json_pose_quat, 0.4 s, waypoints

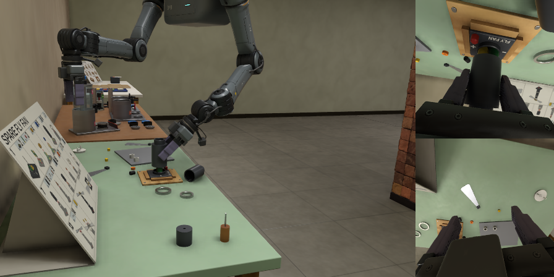R 541 22 259, 0 0 -100, 0 -100 0, 94. L 326 258 89, 67 -24 -70, 35 94 0, 54. Base. Camera 959 1319 438, -60 -76 -23, -79 61 3
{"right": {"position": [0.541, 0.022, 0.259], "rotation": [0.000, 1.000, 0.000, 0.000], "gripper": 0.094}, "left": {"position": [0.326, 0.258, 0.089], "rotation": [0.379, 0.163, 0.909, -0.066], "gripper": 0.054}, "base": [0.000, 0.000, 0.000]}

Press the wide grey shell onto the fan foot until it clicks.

{"left": {"position": [0.324, 0.259, 0.060], "rotation": [0.373, 0.163, 0.911, -0.066], "gripper": 0.044}}
